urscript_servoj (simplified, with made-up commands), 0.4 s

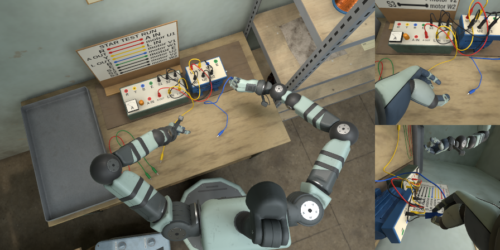R joints 97 43 56 88 -17 -19 -136, 618 -76 1067, 71 42 -57, -22 90 39, 0, tips 5 32 103, 13 49 105, 6 38 52, -8 36 47. L joints 137 41 25 128 25 1 43, 430 150 1016, -7 -75 -66, -59 -50 64, 17, tips 13 -19 104, 13 -60 105, 5 -37 62, -8 -34 56. Torso joints 815. Base. Camera 147 166 2268, 24 -2 -97, -10 -100 0
right: servoj([1.6874, 0.7483, 0.9854, 1.5327, -0.3024, -0.3386, -2.3824])
right: rq_move(255)
right: set_thumb([0.005, 0.032, 0.103])
right: set_index([0.013, 0.049, 0.105])
right: set_middle([0.006, 0.038, 0.052])
right: set_ring([-0.008, 0.036, 0.047])
left: servoj([2.3907, 0.7196, 0.4343, 2.2372, 0.4334, 0.0249, 0.7479])
left: rq_move(201)
left: set_thumb([0.013, -0.019, 0.104])
left: set_index([0.013, -0.060, 0.105])
left: set_middle([0.005, -0.037, 0.062])
left: set_ring([-0.008, -0.034, 0.056])
set_torso([0.815])
set_base([0.000, 0.000, 0.0000])

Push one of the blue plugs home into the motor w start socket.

right: servoj([1.6711, 0.7356, 0.9994, 1.4985, -0.3149, -0.3567, -2.3544])
right: rq_move(254)
right: set_thumb([0.011, 0.046, 0.098])
right: set_index([0.016, 0.036, 0.099])
right: set_middle([0.006, 0.037, 0.053])
left: servoj([2.3847, 0.7187, 0.4307, 2.2342, 0.4389, 0.0188, 0.7700])
left: rq_move(200)
left: set_index([0.013, -0.061, 0.105])
left: set_ring([-0.008, -0.034, 0.055])
set_base([0.000, 0.000, 0.0003])
